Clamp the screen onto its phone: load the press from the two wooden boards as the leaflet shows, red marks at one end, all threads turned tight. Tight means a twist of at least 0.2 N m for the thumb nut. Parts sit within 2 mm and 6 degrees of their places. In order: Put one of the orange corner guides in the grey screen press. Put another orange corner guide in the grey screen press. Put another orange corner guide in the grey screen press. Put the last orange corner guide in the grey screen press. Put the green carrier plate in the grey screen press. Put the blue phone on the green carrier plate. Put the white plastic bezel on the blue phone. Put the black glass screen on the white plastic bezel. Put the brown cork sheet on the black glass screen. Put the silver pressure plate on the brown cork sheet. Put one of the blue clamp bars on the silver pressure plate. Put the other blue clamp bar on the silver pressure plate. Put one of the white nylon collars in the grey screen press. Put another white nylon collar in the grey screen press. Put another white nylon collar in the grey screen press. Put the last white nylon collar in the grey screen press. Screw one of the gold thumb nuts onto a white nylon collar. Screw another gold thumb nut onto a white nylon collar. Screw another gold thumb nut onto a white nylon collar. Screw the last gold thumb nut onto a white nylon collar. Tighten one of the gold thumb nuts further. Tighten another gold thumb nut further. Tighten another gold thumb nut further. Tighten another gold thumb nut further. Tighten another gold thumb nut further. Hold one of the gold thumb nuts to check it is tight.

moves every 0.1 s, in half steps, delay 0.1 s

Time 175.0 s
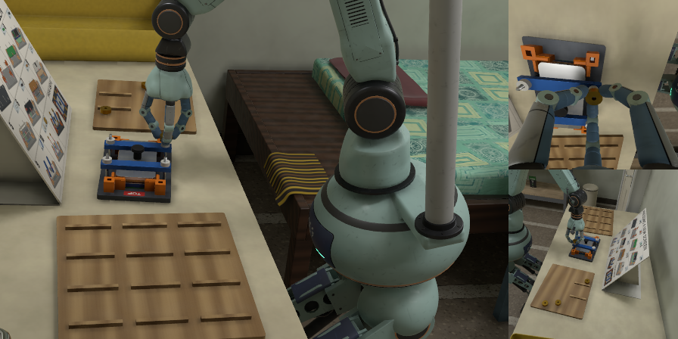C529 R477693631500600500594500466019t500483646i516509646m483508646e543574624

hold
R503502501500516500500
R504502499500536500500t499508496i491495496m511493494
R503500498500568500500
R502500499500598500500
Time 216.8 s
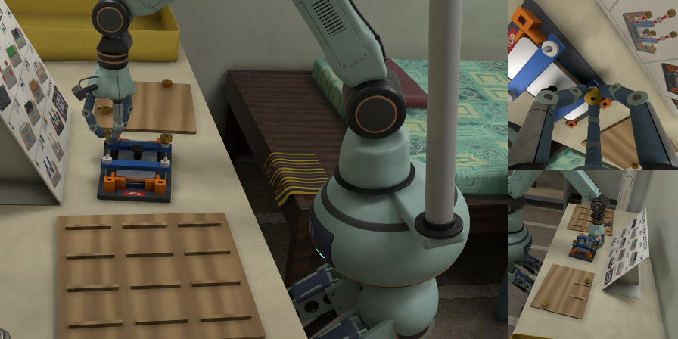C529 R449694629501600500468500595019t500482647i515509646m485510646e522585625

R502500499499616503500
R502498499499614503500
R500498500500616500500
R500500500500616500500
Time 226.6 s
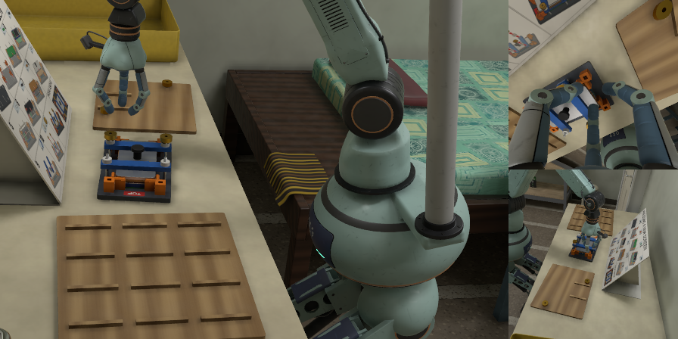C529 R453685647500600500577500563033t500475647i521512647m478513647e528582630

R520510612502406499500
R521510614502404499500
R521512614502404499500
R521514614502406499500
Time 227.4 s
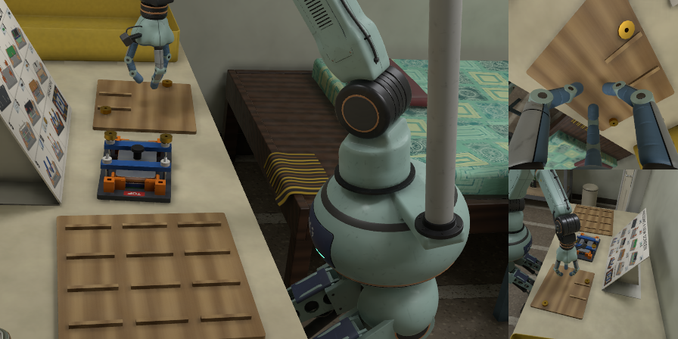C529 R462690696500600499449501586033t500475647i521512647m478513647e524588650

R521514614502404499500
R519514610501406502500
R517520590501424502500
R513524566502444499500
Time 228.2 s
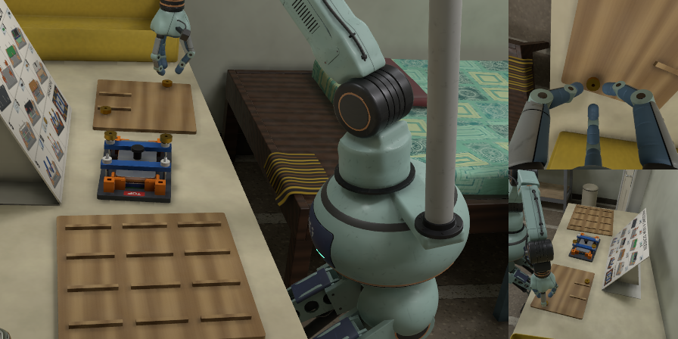C529 R469697730500600499400500505033t500475647i521512647m478513647e521600670

R500504500
R500526500
R500548500
R500544500
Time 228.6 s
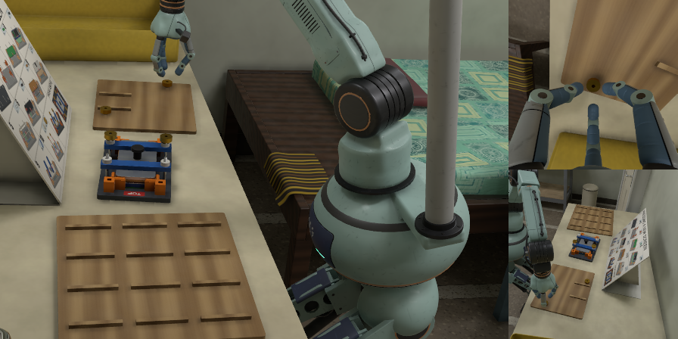C529 R469699730500600500400500506033t500475647i521512647m478513647e520600670

R500528500
R500512500
R500504500
hold
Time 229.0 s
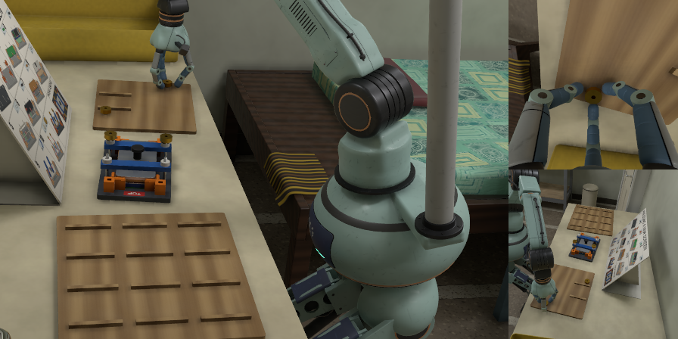C529 R469706730500600500400500506033t500475647i521512647m478513647e519603672

Ri501501500
Rt500506500i495497500m505497500
hold
Rt500506500i495497500m505497500
Rt500506499i495497499m505497499
Rt500502499i499499499m505497499
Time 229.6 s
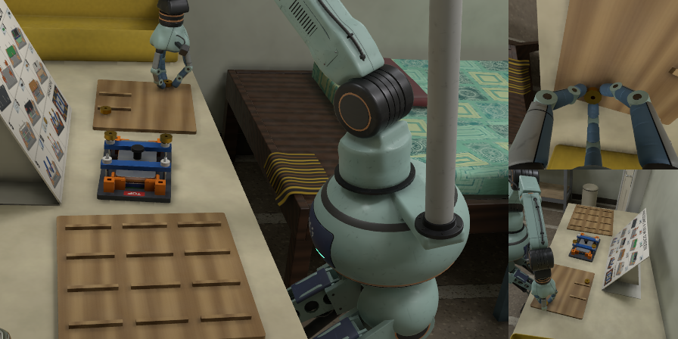C529 R469706730500600500400500506023t500481647i517510647m483510647e519603672

Rt500504498i495497498m504497498
Rt500507497i491495496m508495496
Rt500510496i487493494m512493494
hold
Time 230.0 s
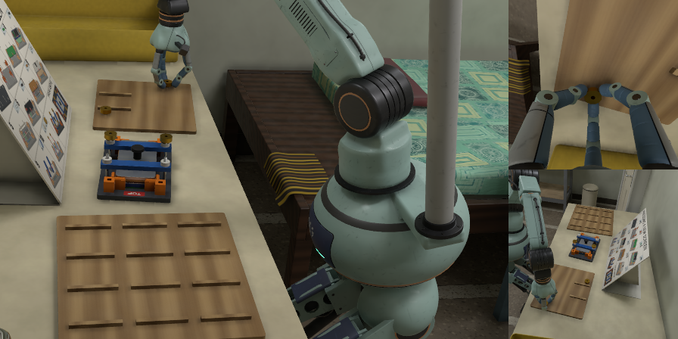C529 R469706730500600500400500506021t500482647i516509647m484509647e519603672

Rm512493494
R499496498500498500500
R499472498
R499448496500496500500
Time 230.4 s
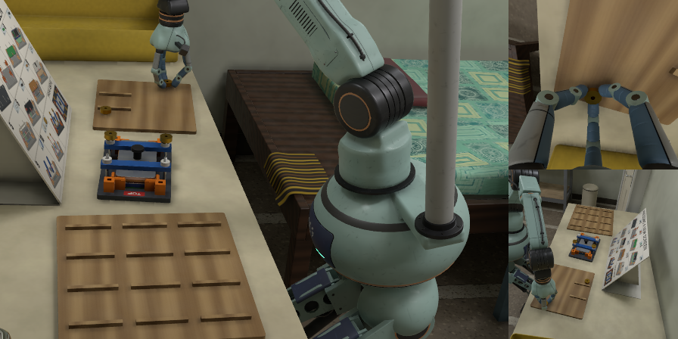C529 R469705730500600500400500505020t500482647i515509647m484509647e519603671

R498444479500486500500
R495454460500472500500
R490470432500452500500
R485480404500432500500
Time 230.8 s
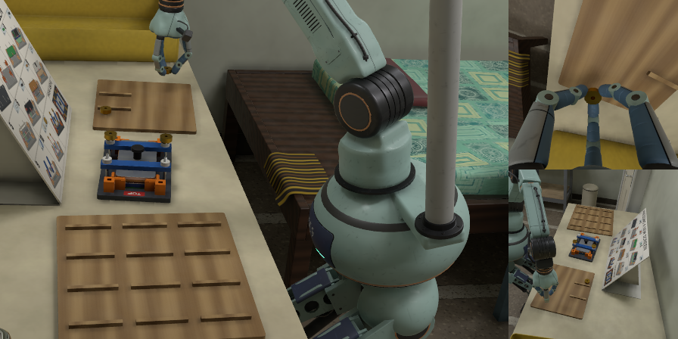C529 R468695726500600500400500494020t500482647i515509647m484509647e521597666

R482484389499420498500
R483484379499412498500
R483484376499410498500
R484484380500414500500
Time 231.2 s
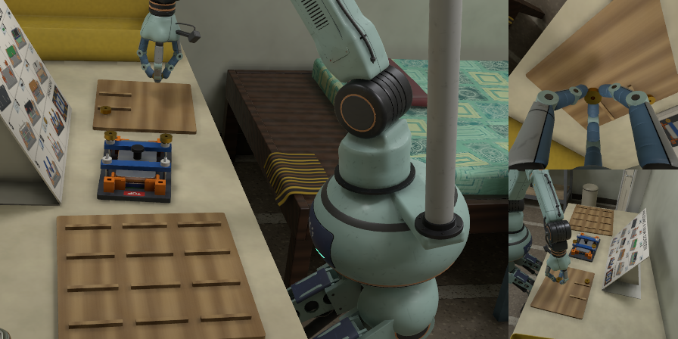C529 R465691702500600500421500439020t500482647i515509647m484509647e524588652

R482484381500414500500
R482484377499412498500
R481486375499410498500
R482488377499412498500
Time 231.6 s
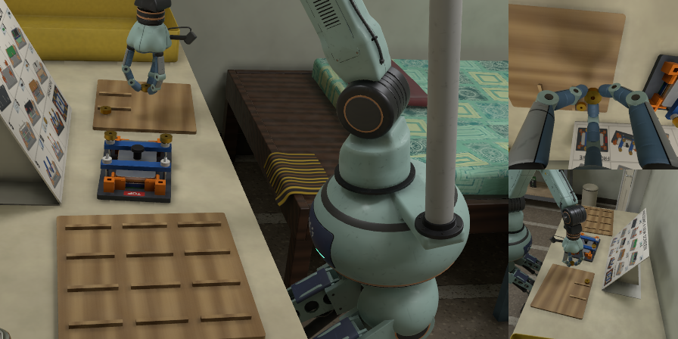C529 R461688675500600501475501403020t500482647i515509647m484509647e528583639

R482490377497412499500
R483492379497412499500
R482494377499412498500
R482498377499412498500
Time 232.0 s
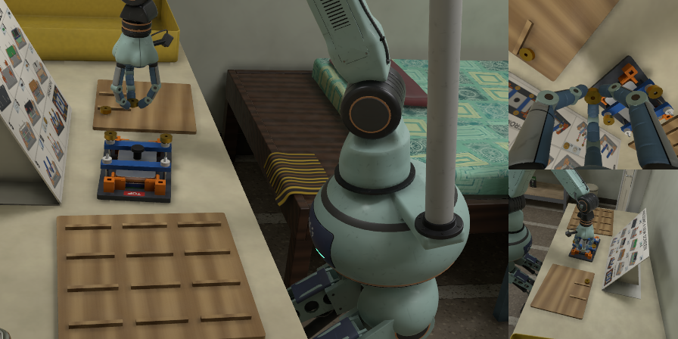C529 R457685648500600501542501409020t500482647i515509647m484509647e530580630

R484500380497414499500
R483500379497414499500
R484502395498424501500
R488508411498436501500
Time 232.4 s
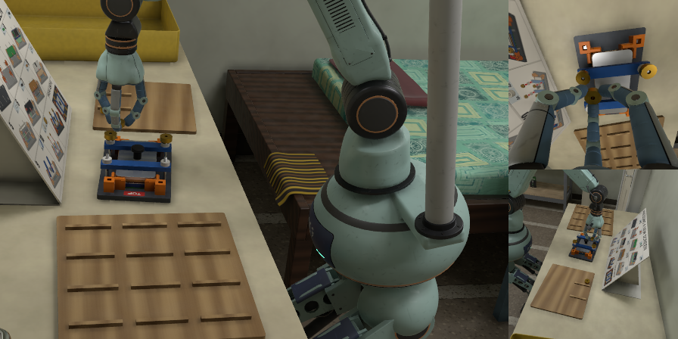C529 R453685622501600501589500454020t500482647i515509647m484509647e529581623

R491522443498458501500
R496534469497476499500
R498526487
hold
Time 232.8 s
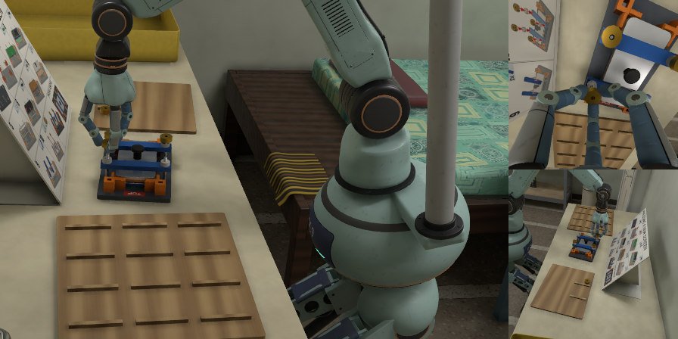C529 R451689608500600500599500488020t500482647i515509647m484509647e526584618

hold
R501500502500500500500
hold
R499500503500496500500
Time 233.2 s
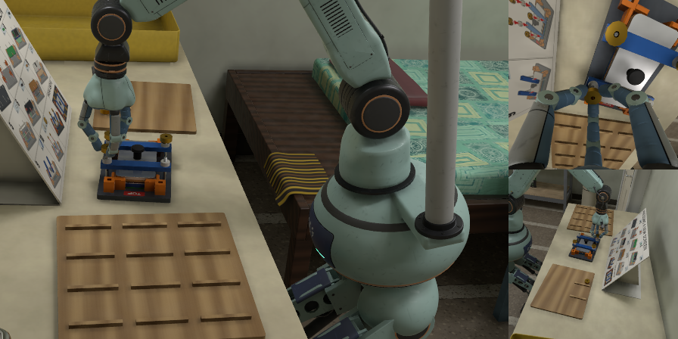C529 R451690608500600500599500489020t500482647i515509647m484509647e525584618

R501500504500494500500
R499502503
R501504502
R500508500
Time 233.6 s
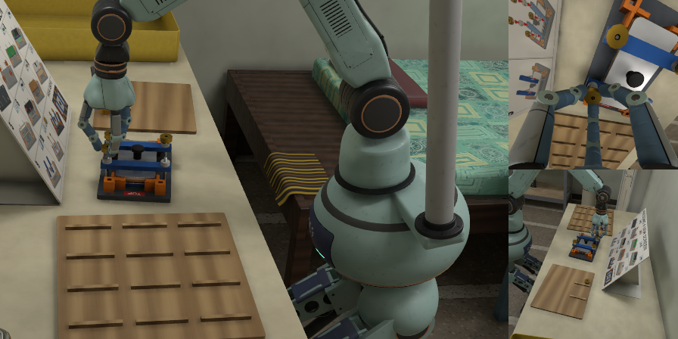C529 R451691608500600500600500491020t500482647i515509647m484509647e525584618

R500510500
R500510500
R500510500
hold
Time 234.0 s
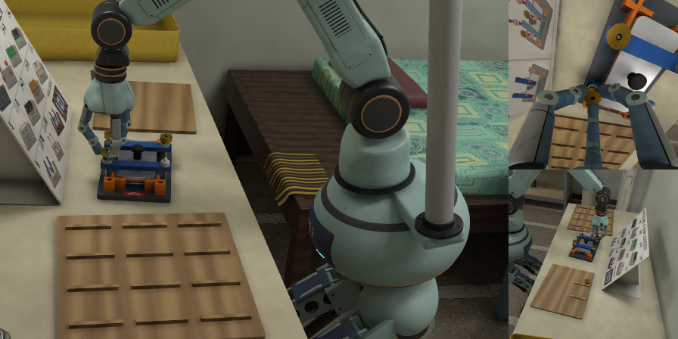C529 R451693608500600500600500491020t500482647i515509647m484509647e524585618

hold
R500502500500502500500
R502502499500516500500
R501502497500534500500
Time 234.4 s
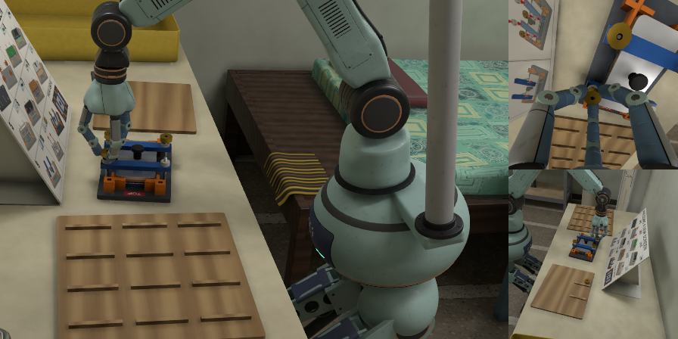C529 R451693608500600500599500489019t500482647i515509647m484509647e524585618

R501502497500568500500
R502502499500600500500
R500502500500614500500
R500502500500616500500
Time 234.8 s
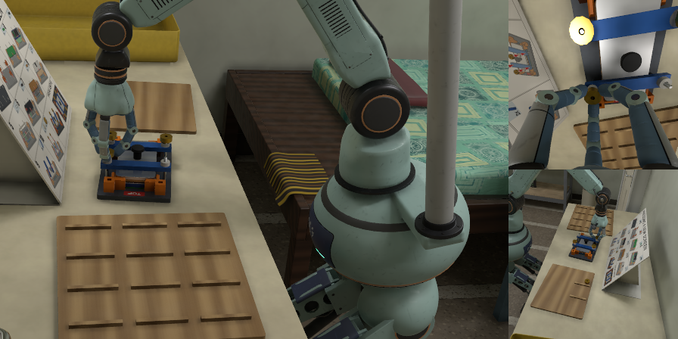C529 R451693608500600500577500436019t500482647i516508647m485510647e524585618

R500502500500616500500
R500502500500616500500
R500502500500616500500
R500502500498618501500
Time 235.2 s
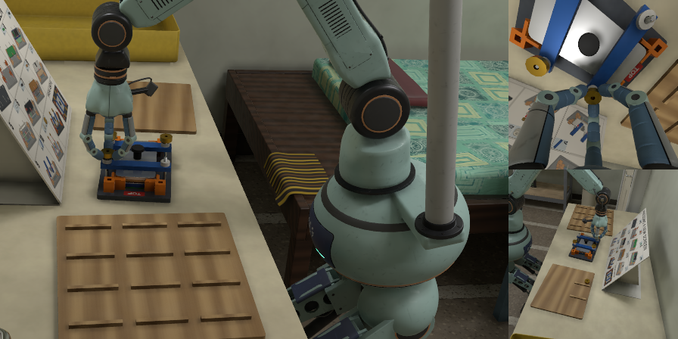C529 R451693608500600500501500400019t500482647i516508647m485510647e524585618

R500502500498618501500i488495494m511492494
R500502500500618500500
R500502500499618498500
R501502502498614501500
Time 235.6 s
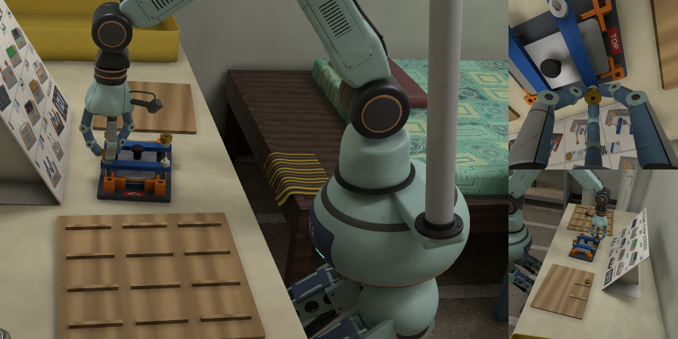C529 R451693608500600500423500436019t500482647i515509647m485510647e524585618

R501502502500614500500
R501502502500616500500
R500502500500616500500
R501502502498614501500
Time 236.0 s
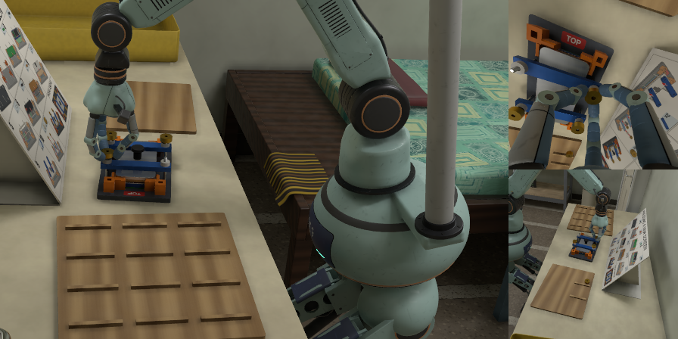C529 R451693608500600500402500518019t500483647i516509647m485510647e524585618

R501502502498616501500
R501502502500616500500i488495494m510491494
R501502502500618500500
R501502502500616500500
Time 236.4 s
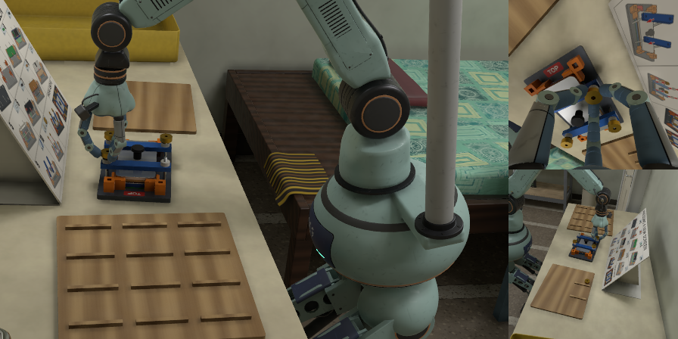C529 R451693608500600500451500587019t500483647i516509647m485510646e524585618

R501502502498616501500
R503502501498616501500
R503502501500614500500
R502502499500618500500
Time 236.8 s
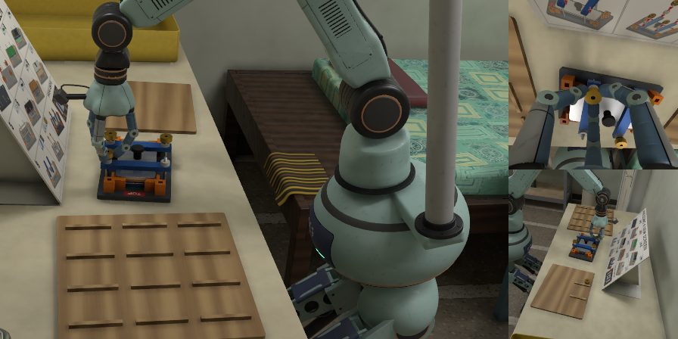C529 R451693608500600500535500594020t500482647i516509646m485509646e524585618

R502502499500618500500
R502500499500606500500
R502502499500566500500
R502502499500522500500
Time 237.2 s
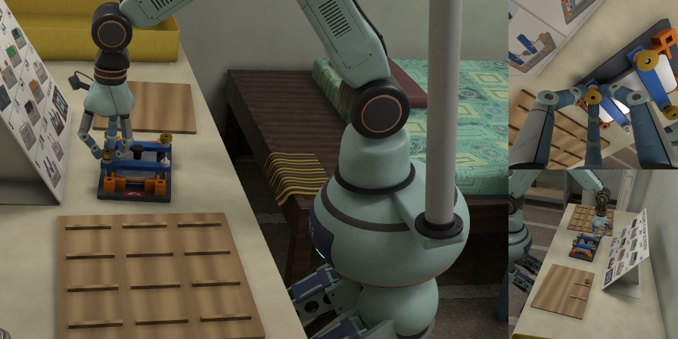C529 R451693608500600500592500539020t500482647i516509646m485509646e524585618

hold
hold
R500502500500492500500t500505498i493498497m505495497
R500502500500478500500t500499500i499500500m501500500
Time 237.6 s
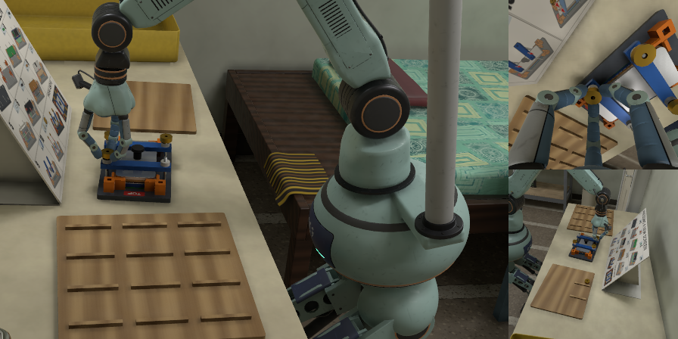C529 R451694608500600500593500536020t500482647i516509646m485509646e524585618

R502502499499440498500t500498500i502501500m498501500
R502502499501402497500t500496500i504502500m497502500
R500500500502384499500t500495500i505502500m495503500
R500498500500382500500t500495499
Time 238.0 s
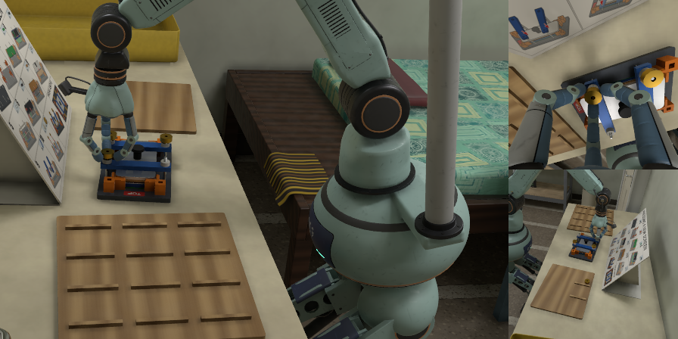C529 R451694608501600500562499578026t500478647i518511646m482510646e524585618

R500500500500384500500t500498500i502501500
R500500500500384500500
R500500500500382500500
R500500500500382500500
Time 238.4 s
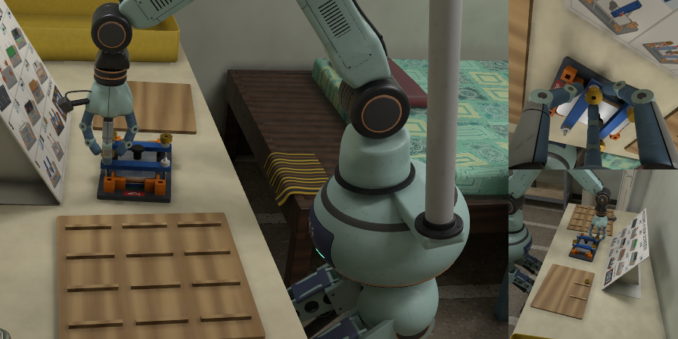C529 R451694608500600500479500598033t500475647i521512647m479512647e524585618

R500500500500382500500
R500500500500382500500
R500500500502384499500
R500500500502386499500
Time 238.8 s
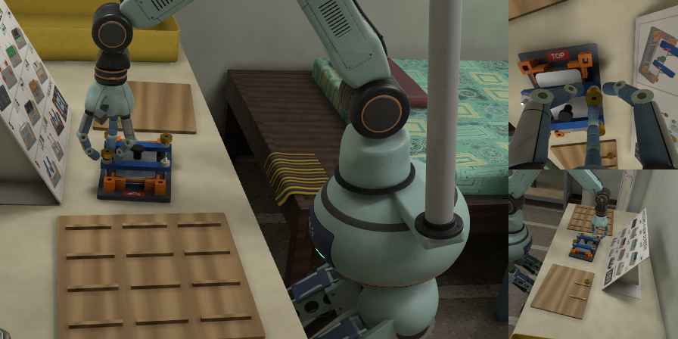C529 R451694608500600500411500545033t500475647i521512647m479512647e524585618

R500500500500382500500
R500500500500384500500
R500500500502382499500
R500500500502382499500
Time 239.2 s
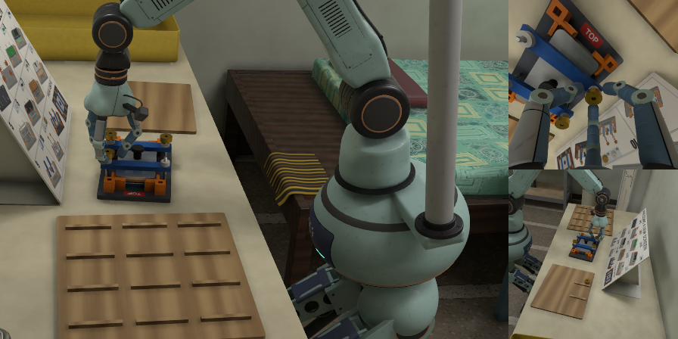C529 R451694608500600500409500459033t500475647i521512647m479512647e524585618

R500500500500386500500
R500500500500382500500
R500500500502384499500
R500500500502384499500
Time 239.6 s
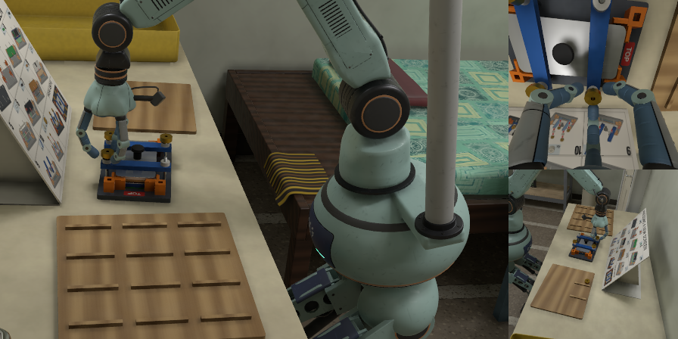C529 R451694608500600500474500403033t500475647i521512647m479512647e524585618

R500500500500382500500
R500500500500382500500
R500500500500384500500
R500500500500386500500
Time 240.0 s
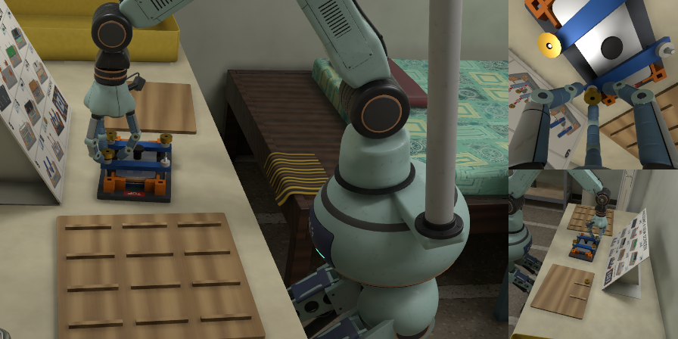C529 R451694608500600500559500419033t500475647i521512647m479512647e524585618

R500500500500384500500
R500500500501392502500
R500500500501432502500
R500500500500478500500
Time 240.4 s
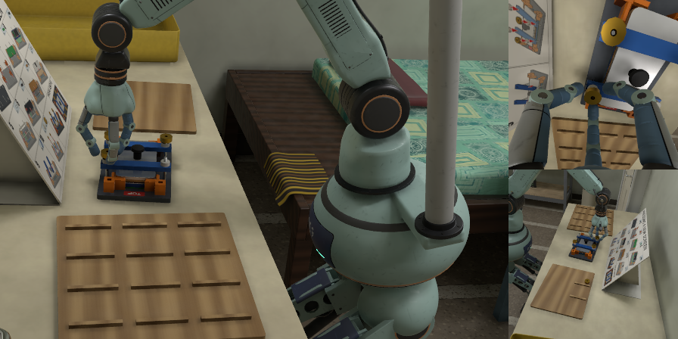C529 R451694608500600500599500487033t500475647i521512647m479512647e524585618

hold
hold
R500500500500502500500t500506500i496498500m504497500
R500500500500504500500
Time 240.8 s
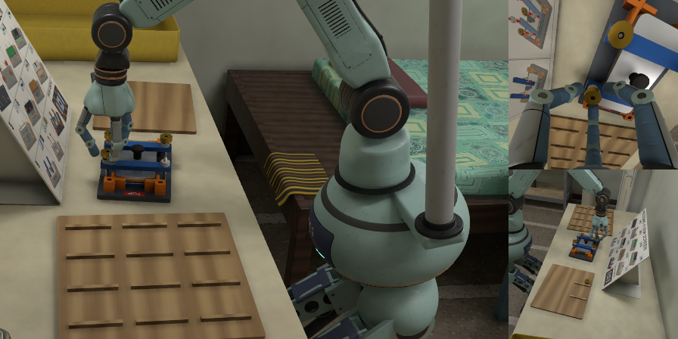C529 R451694608500600500600500491032t500476647i521512647m479512647e524585618

R500500500500510500500t500506500i496498500m505497500
R500500500500524500500t500501499i495498500m505498500
R500500500500560500500i496498500m505498500
R501500502500596500500t500503499i499500499m501499499
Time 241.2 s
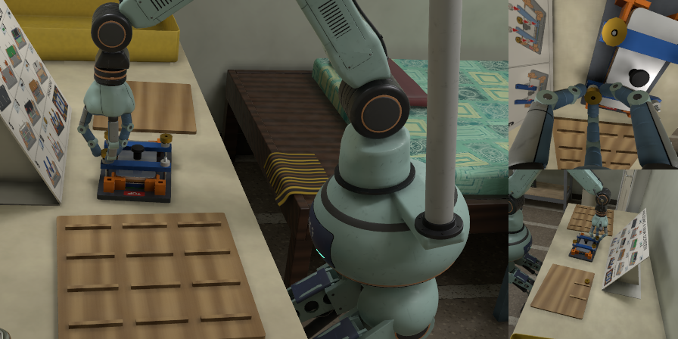C529 R451694608500600500597500475023t500480647i517509647m484510647e524585618

R500500500500610500500t500507498i495498497m504496497
R500500500500616500500t500510497i491496496m508492495
R500500500500618500500t500510496i490494495m510490494
R500500500500618500500m510490494
